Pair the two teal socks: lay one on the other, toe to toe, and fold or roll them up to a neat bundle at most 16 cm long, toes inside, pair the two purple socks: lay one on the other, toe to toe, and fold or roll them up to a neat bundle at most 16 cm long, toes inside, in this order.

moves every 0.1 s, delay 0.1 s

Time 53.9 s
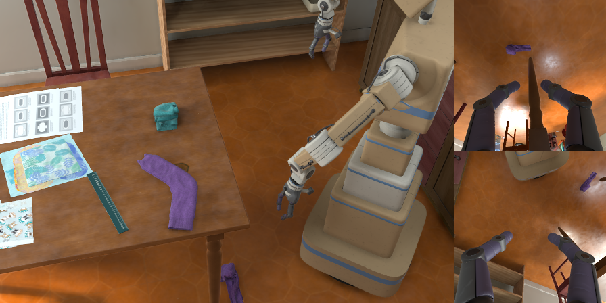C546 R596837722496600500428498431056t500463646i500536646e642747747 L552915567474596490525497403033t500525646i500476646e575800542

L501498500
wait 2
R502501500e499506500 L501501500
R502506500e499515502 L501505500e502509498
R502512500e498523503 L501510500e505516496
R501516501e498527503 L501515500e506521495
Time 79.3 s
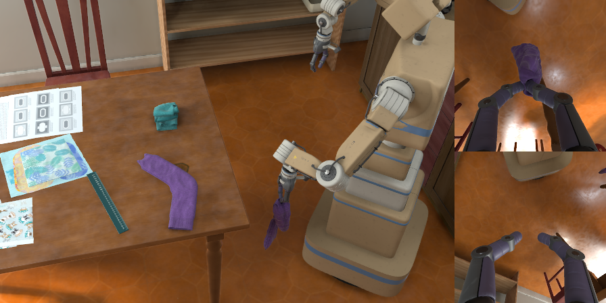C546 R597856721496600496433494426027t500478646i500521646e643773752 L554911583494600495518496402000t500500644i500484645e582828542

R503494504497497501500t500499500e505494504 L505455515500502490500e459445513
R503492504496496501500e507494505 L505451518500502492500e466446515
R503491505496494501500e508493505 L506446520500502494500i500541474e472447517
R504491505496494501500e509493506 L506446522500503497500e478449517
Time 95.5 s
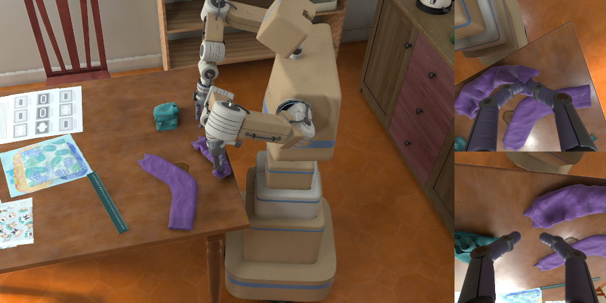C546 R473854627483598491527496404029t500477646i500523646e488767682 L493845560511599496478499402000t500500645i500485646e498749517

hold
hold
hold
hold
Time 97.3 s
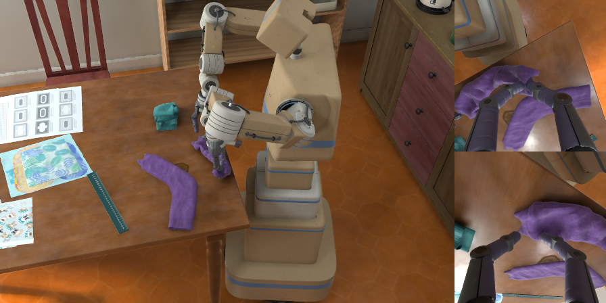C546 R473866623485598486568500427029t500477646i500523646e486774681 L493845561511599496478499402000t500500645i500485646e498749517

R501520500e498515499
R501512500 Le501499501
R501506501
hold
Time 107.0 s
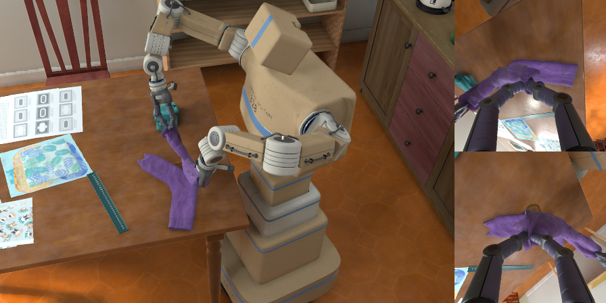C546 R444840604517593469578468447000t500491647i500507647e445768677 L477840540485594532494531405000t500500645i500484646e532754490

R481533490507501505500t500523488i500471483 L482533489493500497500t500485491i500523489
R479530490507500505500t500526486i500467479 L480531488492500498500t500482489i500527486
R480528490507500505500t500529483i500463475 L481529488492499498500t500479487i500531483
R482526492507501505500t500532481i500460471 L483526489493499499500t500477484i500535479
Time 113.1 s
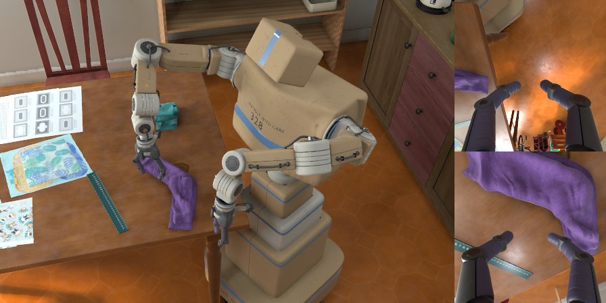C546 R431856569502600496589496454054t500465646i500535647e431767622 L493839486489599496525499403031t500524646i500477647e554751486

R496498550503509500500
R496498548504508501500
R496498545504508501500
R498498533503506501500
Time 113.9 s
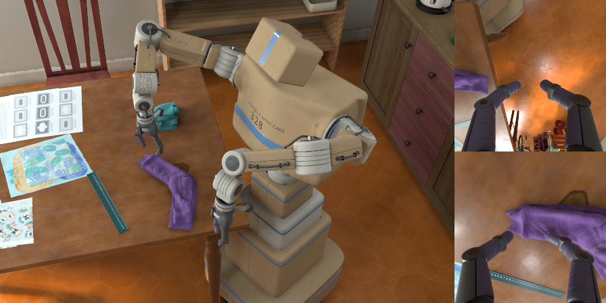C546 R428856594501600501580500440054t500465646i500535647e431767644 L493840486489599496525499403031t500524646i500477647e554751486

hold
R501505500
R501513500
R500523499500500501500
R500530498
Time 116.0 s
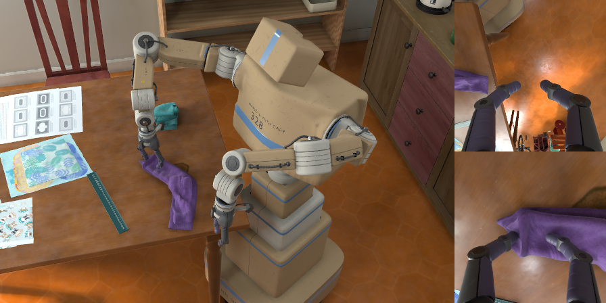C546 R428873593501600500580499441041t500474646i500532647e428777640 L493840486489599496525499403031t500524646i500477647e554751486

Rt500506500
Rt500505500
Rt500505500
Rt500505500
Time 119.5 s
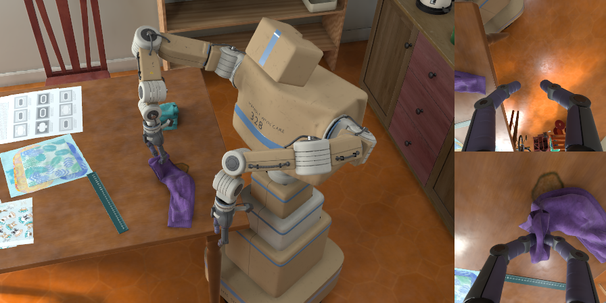C546 R437852579500600501561501421002t500505642i500524644e433761626 L493839486489599496525499403031t500524646i500477647e554751486

R525481461500520500500e515483460
R527492460502519502500
R529502458503519503500i500459479e522498444
R527513460503519504500e526503443
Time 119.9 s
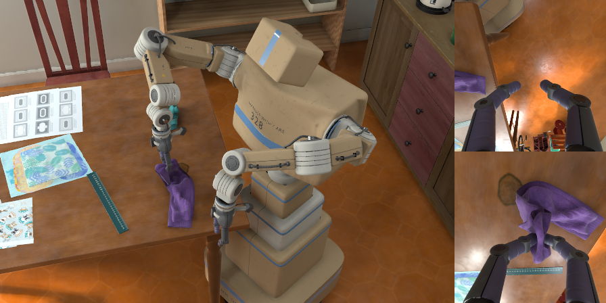C546 R447846563498600504537504407002t500505642i500524644e440756606 L493839486489599496525499403031t500524646i500477647e554751486

R525520462503519505500e527512445
R523525466503518506500e526521449
R520528471502517505500i500459478e524525457
R515528479500513503500
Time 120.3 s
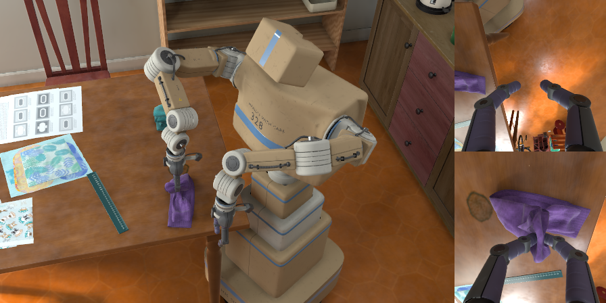C546 R457855547493599510511511401002t500505642i500523645e452763586 L493840485489599496525499403031t500524646i500477647e554750486

R510528487498509502500
R505524494498506501500
R503519497498504500500
R501509499499502500500
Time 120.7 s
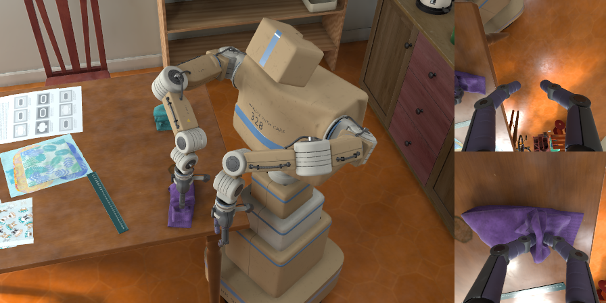C546 R461867542492599510498510401002t500505642i500523645e454771580 L493840485489599496525499403031t500524646i500477647e554750486

R501503501
hold
hold
hold
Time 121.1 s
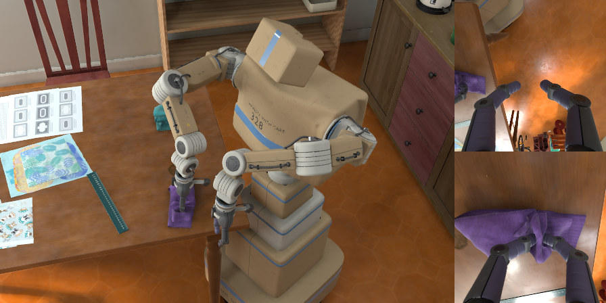C546 R461868542492599510497510401002t500505642i500523645e454772580 L493840485489599496525499403031t500524646i500477647e554750486

hold
R500498501
hold
hold
R500499502
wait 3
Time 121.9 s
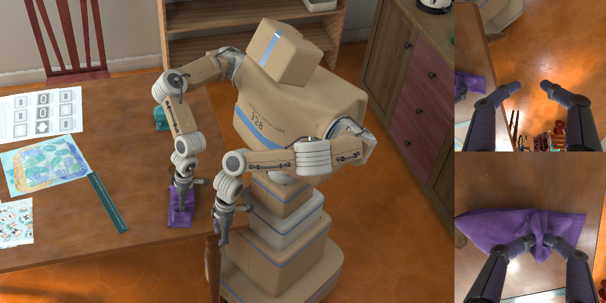C546 R461868542492599510497510401002t500505642i500523645e454772580 L493840485489599496525499403031t500524646i500477647e554750486

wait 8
Rt500521485i500461480
Rt500502496i500476491
Rt500473504i500499500
Rt500465504i500512502
Rt500465503i500519503
Ri500514502
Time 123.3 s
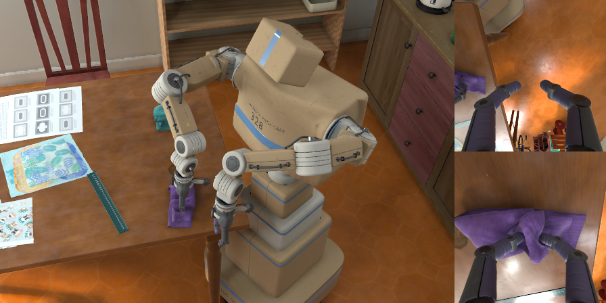C546 R461868542492599510497510401042t500472646i500530646e454772580 L493840485489599496525499403031t500524646i500477647e554750486

Rt500492499
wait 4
Rt500500501
R501496501
R501489501
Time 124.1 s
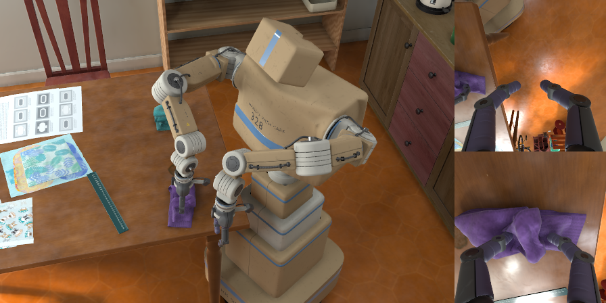C546 R461868542492599510497510401055t500464646i500536647e454771580 L493840485489599496525499403031t500524646i500477647e554750486

R500479501
R500470503
R501467509499500500500
R502469523498500498500e486477525
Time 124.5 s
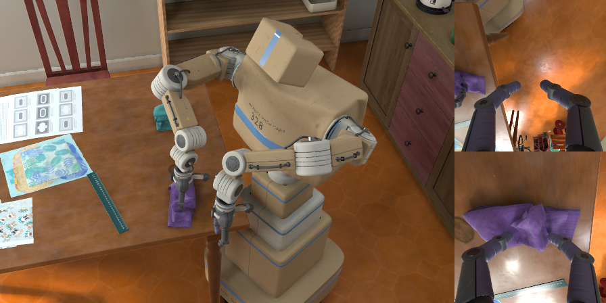C546 R461859542492599509497509400055t500464646i500536647e453765584 L493840485489599497525499403031t500524646i500477647e554750486

R502476537496500496500
R502485547495500495500
R502494547495500495500
R502497537496500496500
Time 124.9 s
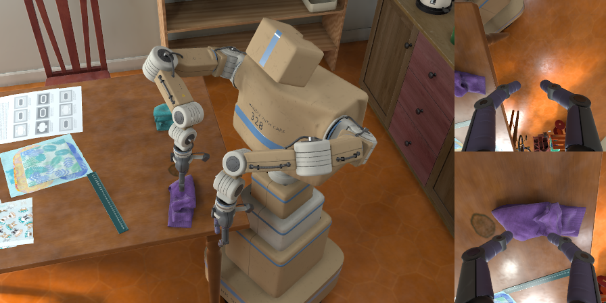C546 R461851557497600503497503400055t500464646i500536647e441759602 L493840486489599497525499403031t500524646i500477647e554751486

R502498523498501497500
R502499510
R502499503500500499500
hold
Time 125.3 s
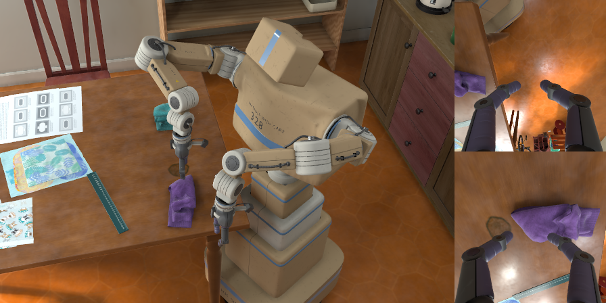C546 R461851565500600500497500400055t500464646i500536647e438760609 L493840486489599496525499403031t500524646i500477647e554751486

hold
R499507501501499500500
R497516503501497500500
R495528504500495500500
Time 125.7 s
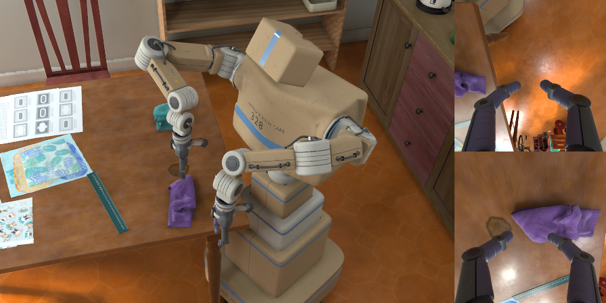C546 R461853565501600500498500400055t500464646i500536647e437762608 L493839486489599496525499403031t500524646i500477647e554751486

R494536505500494501500e494523495
R496536504e496523493
R498530502e497521493
R500520501e498514496
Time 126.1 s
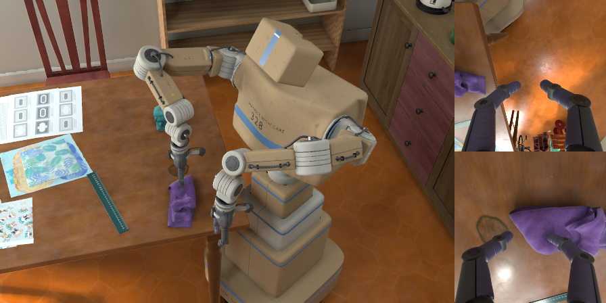C546 R459867567500600501504501400055t500464646i500536647e435771606 L493840486489599496525499403031t500524646i500477647e554750486

R501513501
R501506501
hold
R501502502
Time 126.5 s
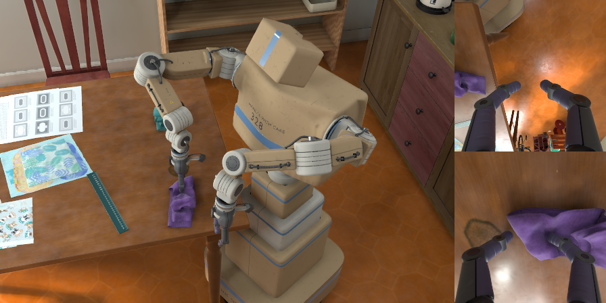C546 R459872567500600500504500400055t500464646i500535646e435773606 L493839486489599496525499403031t500524646i500477647e554751486

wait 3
Rt500502499i500500501
Rt500505500i500496501
R501501502t500505500
Rt500505500i500496501
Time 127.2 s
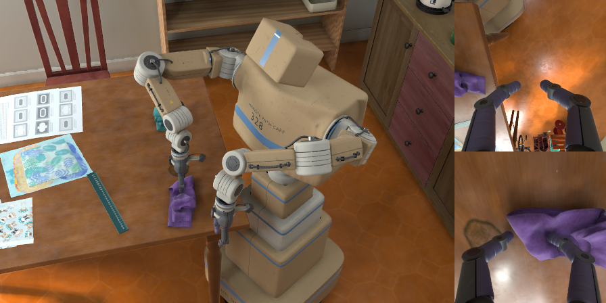C546 R459872567500600499504499400051t500467646i500535646e435773606 L493840485489599496525499403031t500524646i500477647e554751486

R501500502t500505500i500496501
Rt500505500i500495501
Rt500505500i500500501
Rt500505500i500501500
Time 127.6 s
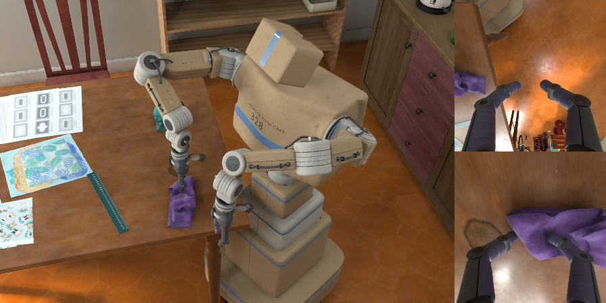C546 R459872566500600499504499400043t500473646i500533647e435773606 L493840485489599496525499403031t500524646i500477647e554751486

Rt500505500
Rt500505500
Rt500505500
Rt500505500i500500501
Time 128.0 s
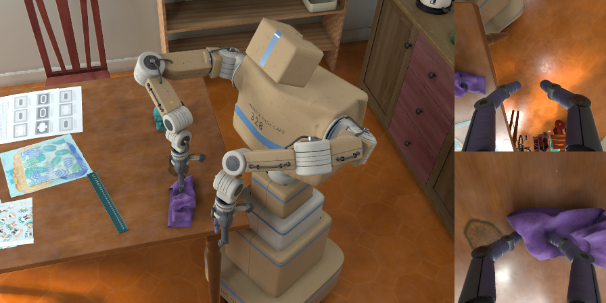C546 R459872567500600499504499400039t500480646i500535646e435773606 L493840486489599496525499403031t500524646i500477647e554751486

Rt500505500
Rt500505500
Rt500505500
Rt500505500
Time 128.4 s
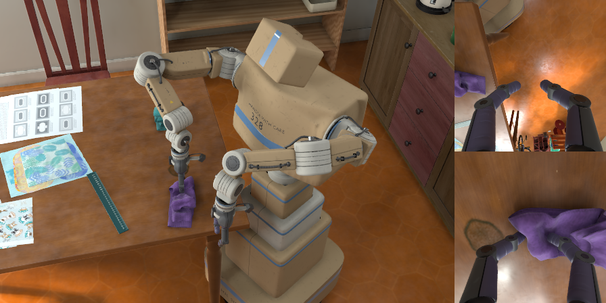C546 R459872567500600499504499400033t500486646i500535646e435773606 L493840486489599496525499403031t500524646i500477647e554751486

Rt500505500
Rt500505500
Rt500506500
Rt500506500
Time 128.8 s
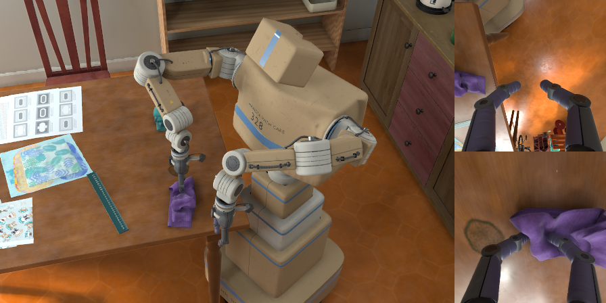C546 R459872567500600499504499400027t500491646i500535646e435773606 L493840486489599496525499403031t500524646i500477647e554751486

Rt500506500
Rt500502499i500498500
Rt500514492i500478495
Rt500524484i500460486
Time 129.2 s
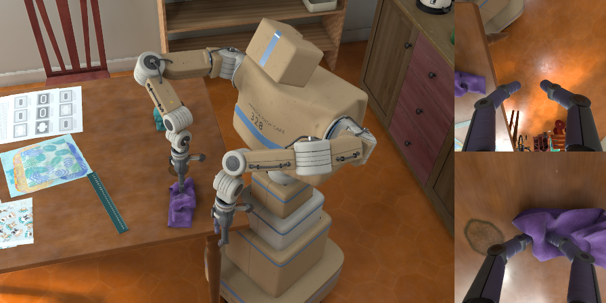C546 R459872567500600499504499400021t500497646i500534646e435773606 L493840486489599496525499403031t500524646i500477647e554751486

Rt500527480i500454479
Rt500524483i500460480
hold
hold
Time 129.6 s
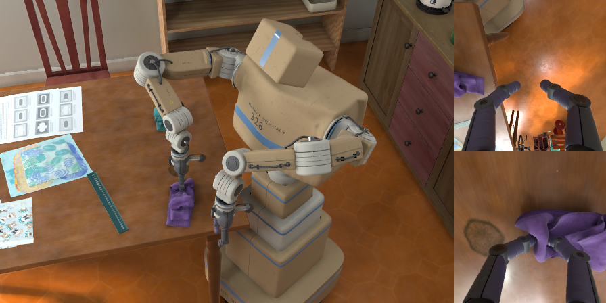C546 R459872567500600500504500400004t500505643i500525644e435773605 L493839485489599496525499403031t500524646i500477647e554751486

Rt500524483i500460480
hold
Ri500459480
R501496501
R501489499
R501479496t500524482
R501469491
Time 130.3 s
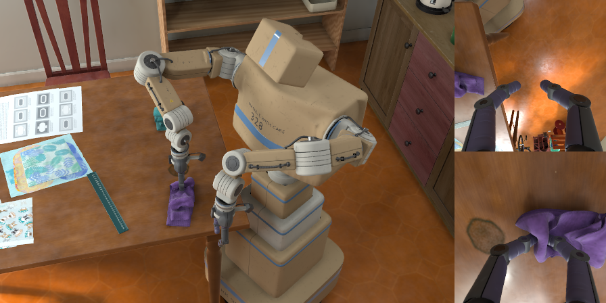C546 R458868566500600500504500400004t500505643i500525645e435771606 L493840486489599496525499403031t500524646i500477647e554751486

R502463485500499500500
R502463478
R502469471501500500500
R502476463502500500500e522486470
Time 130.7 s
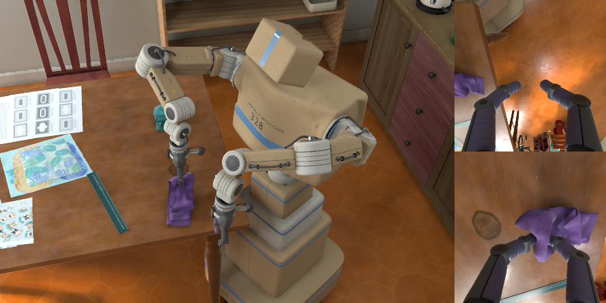C546 R459854557500600500505500400004t500505643i500525645e440762602 L493839486489599496525499403031t500524646i500477647e554751486

R503490459504500500500
R503507460506500500500
R503520468505500500500
R502526476503499499500i500459479
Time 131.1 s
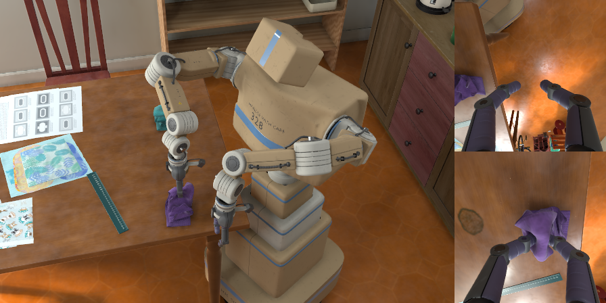C546 R460855541501600508505508400004t500505643i500525645e451764586 L493840485489599496525499403031t500524646i500477647e554751486

R501524487
R500521495
R501513499499500500500
hold
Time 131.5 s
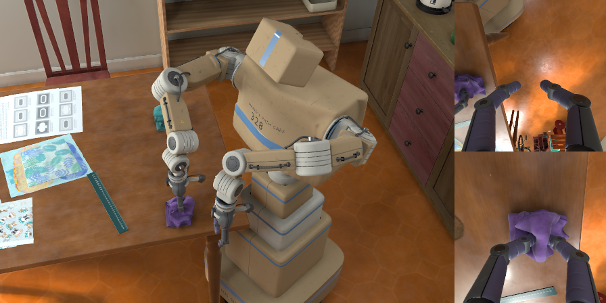C546 R460864537502600509506509401004t500504643i500525645e454771581 L493840485489599496525499403031t500524646i500477647e554750486

hold
hold
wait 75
R500495497 L503498499
R501491491499500500500 L506497497
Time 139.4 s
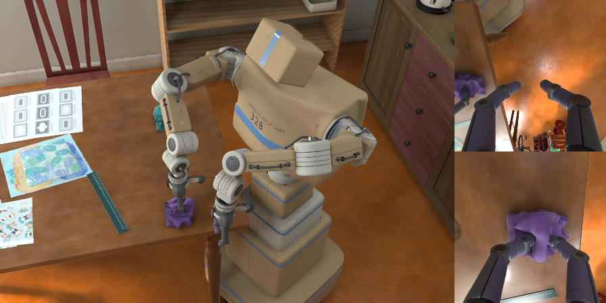C546 R460864537502600509506508401004t500504643i500525645e454771580 L493840485489599496525499403031t500524646i500477647e555750486

R502490484497500499500 L511496493500500499500
R502491479494500499500 L516495489
R501495476490500499500 L521494485500500498500
R501499476487501499500 L524493483500500498500
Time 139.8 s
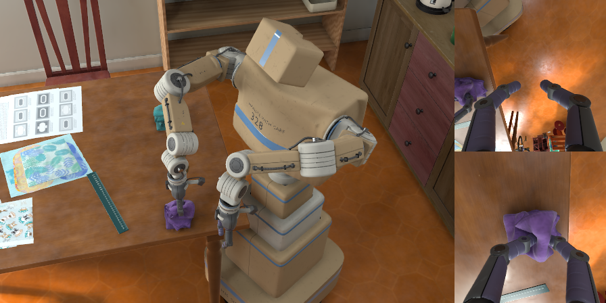C546 R460861529503600503505503400004t500505643i500525645e456771579 L498838482489599497525499403031t500524646i500477647e560749482

R501505478488501498500 L522493484500500498500
R501509482490500498500 L518494487500500498500
R501510486493500499500 L513495491
R501509491495500500500 L509496495500500499500
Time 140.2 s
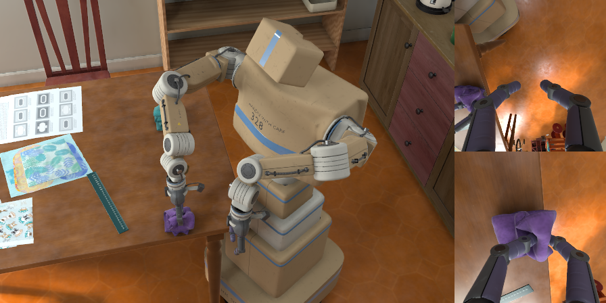C546 R461864520506599488505487401003t500505643i500525645e453775580 L507836475492600497525499403031t500524646i500477647e566748479

R501505496
hold
hold
hold
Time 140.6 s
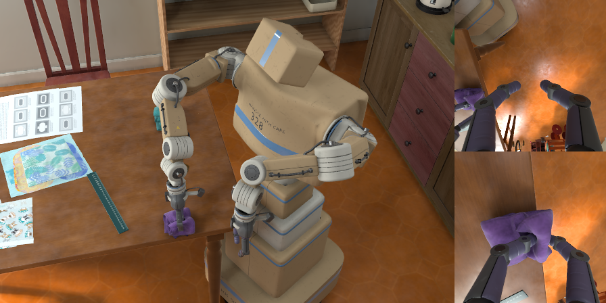C546 R461866518506599485505485401003t500505643i500525645e453776580 L508836474493600497525499403031t500524646i500477647e567747479

hold
hold
L500499502
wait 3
R500492503
R500484506e500488503
R500475513501500500500
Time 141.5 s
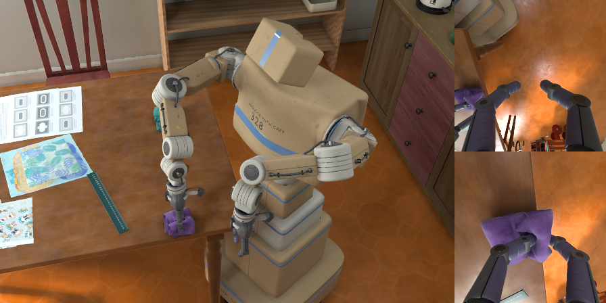C546 R461864518505599485504484401003t500505643i500525645e453773581 L508836474493600497525499403031t500524646i500477647e566747479

R500469521503500501500
R500470530507500503500
R500478537509500504500
R500490542509500503500
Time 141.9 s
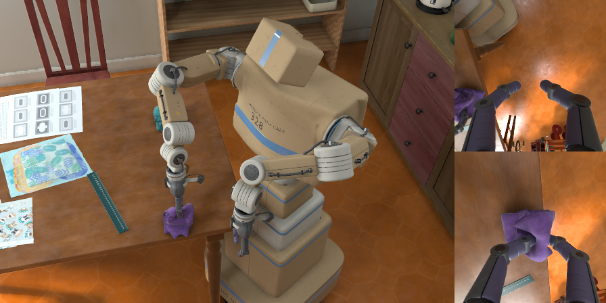C546 R461853528503600491505490401003t500505643i500525645e451764586 L508836474493600497525499403031t500524646i500477647e566747479

R499502544507500502500
R499512543e484502519 L500498502
R499518540503500500500
R499520537502500499500
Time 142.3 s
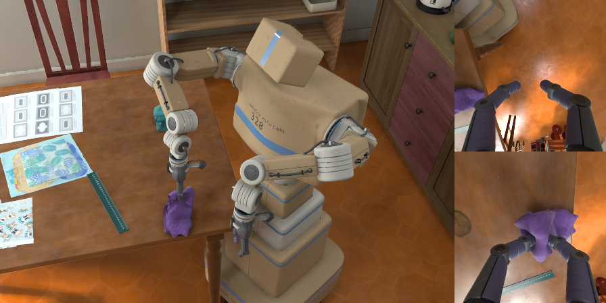C546 R460855545500600498505498400003t500505643i500525645e444764595 L508836474493600497525499403031t500524646i500477647e566747479

R499520535502500499500 L501499501
R500518532
R500517529
R500516527
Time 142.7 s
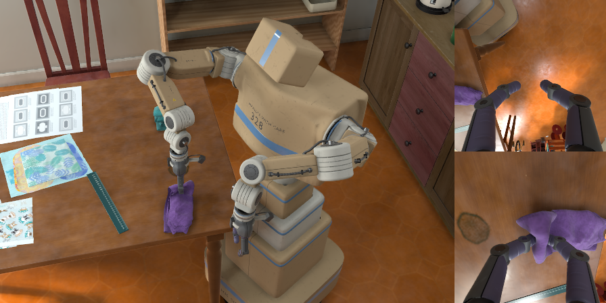C546 R459864559500600500505500400003t500505643i500525645e437769602 L508836474493600497525499403031t500524646i500477647e566747479

R500514525
R500512521
R500509516
R501505510
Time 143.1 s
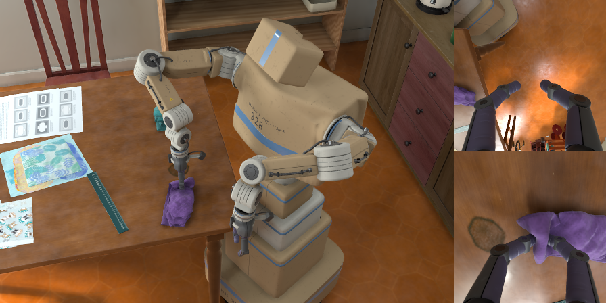C546 R459870568501600500505500400004t500505643i500525645e434773608 L508836474493600497525499403031t500524646i500477647e566747479

hold
hold
hold
hold
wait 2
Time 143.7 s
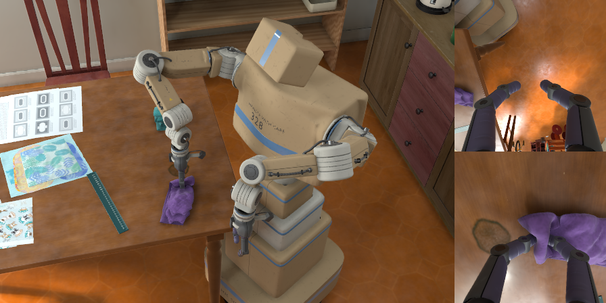C546 R459871569501600500505500400004t500505643i500525645e434773608 L508836474493600497525499403031t500524646i500477647e566747479

Rt500523483
Rt500510491i500469487
Rt500482502i500491498
Rt500469503i500508501
Rt500464502i500515502
Rt500471501i500518503
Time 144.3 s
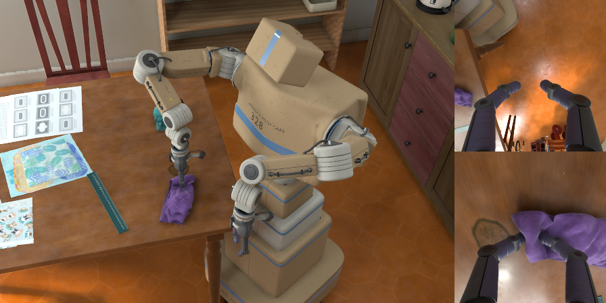C546 R459871569501600500505500400036t500475646i500528645e434773608 L508836474493600497525499403031t500524646i500477647e566747479

Rt500488500i500514502
Rt500498500i500509501
Rt500502500
Ri500502500
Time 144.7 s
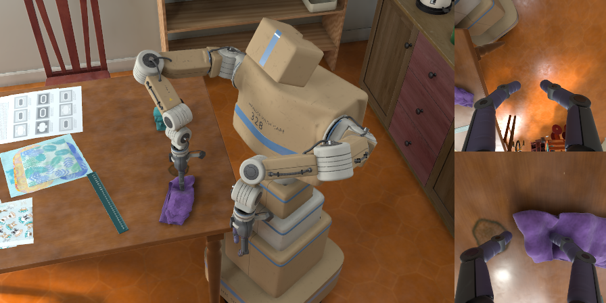C546 R459871569501600500505500400060t500464646i500540647e434773608 L508836474493600497525499403031t500524646i500477647e566747479

Rt500501500
Ri500499500
Ri500498499
Ri500497499
R500498500i500497499
R500491500i500497500
R501483500e501487503
R501474500e503480505
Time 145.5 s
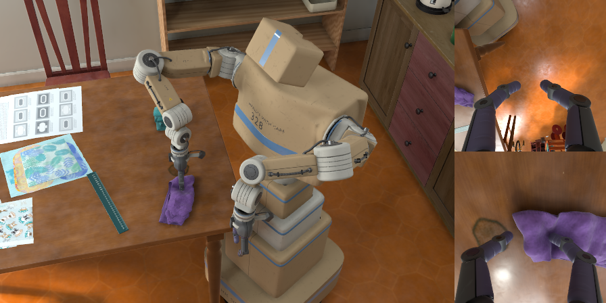C546 R458869569501600500505500400056t500464646i500537646e434770609 L508836474493600497525499403031t500524646i500477647e566747479

R501467496500499500500
R501466485i500499500
R502471471
R503480458
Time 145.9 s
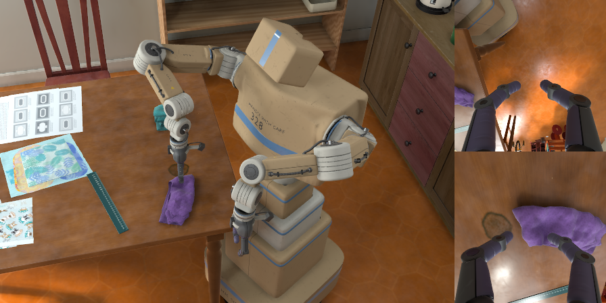C546 R459856565501600500506500400055t500464646i500535646e438762607 L508836474493600497525499403031t500524646i500477647e566748479

R503488451
R503492448
R503493451
R503495464499500501500
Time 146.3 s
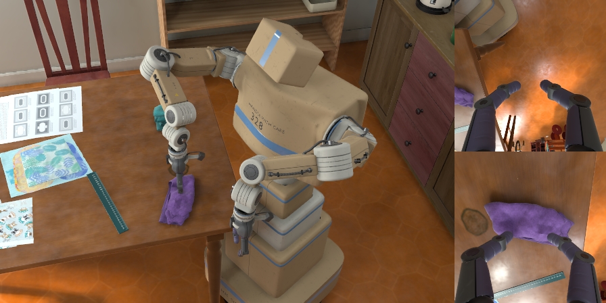C546 R460852545501600501506501400054t500464646i500535646e447762591 L508836474493600497525499403031t500524646i500477647e566748479

R502497477e516500481
R501498489
hold
R500499501
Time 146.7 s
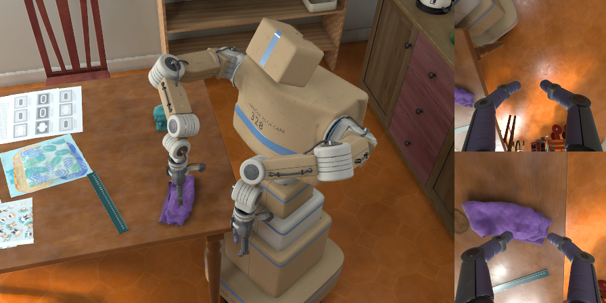C546 R460851536500600500506500400054t500464646i500535646e452761586 L508836474493600497525499403031t500524646i500477647e566747479

hold
R500500501t500496500i500504500
R498505500501502498500
R495513498502505496500
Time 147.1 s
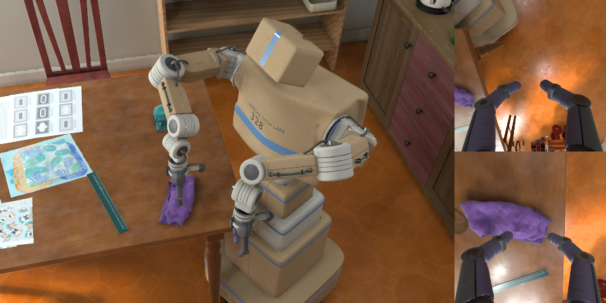C546 R460851536500600500505500400058t500462646i500537646e452762586 L508836474493600497525499403031t500524646i500477647e566747479

R491525495504509494500
R490534493505510493500
R492534495503508495500
R496529498
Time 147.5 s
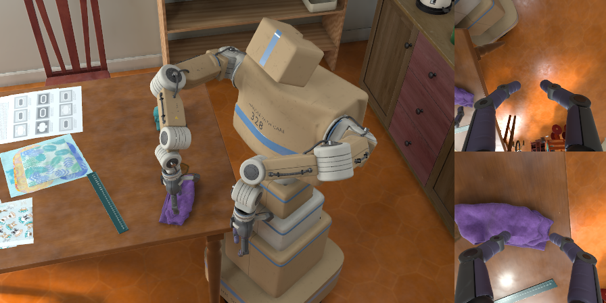C546 R457862533510599506494506400062t500461646i500539646e453773580 L508836474493600497525499403031t500524646i500477647e566747479

R499521501
R501514502
hold
R501501502
